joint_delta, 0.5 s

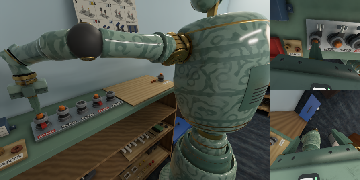R joints 137 79 -113 121 -119 119 -157, 409 -377 177, 0 0 -100, -38 -93 0, 110. L joints 55 103 -61 63 135 -95 -6, 281 752 96, -1 0 -100, 8 -100 0, 0. Torso joints 232. Base. Camera -303 611 371, 81 -43 -40, -47 -88 -2

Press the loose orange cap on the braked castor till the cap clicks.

R500497501500501500503500 L497489476492496532481500 B500500500
